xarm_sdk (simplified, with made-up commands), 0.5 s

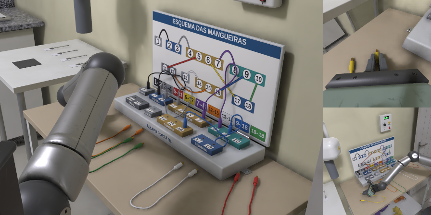R 842 104 17, 82 -9 -57, -11 -99 0, 10. Base. Camera -427 -232 639, 90 5 -43, 6 -100 1
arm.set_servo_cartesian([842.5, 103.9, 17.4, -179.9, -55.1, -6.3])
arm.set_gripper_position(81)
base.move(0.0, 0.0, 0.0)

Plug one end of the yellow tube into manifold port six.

arm.set_servo_cartesian([840.0, 101.9, 58.4, -179.3, -55.0, -7.1])
arm.set_gripper_position(0)
base.move(-0.1, 0.0, 0.0)
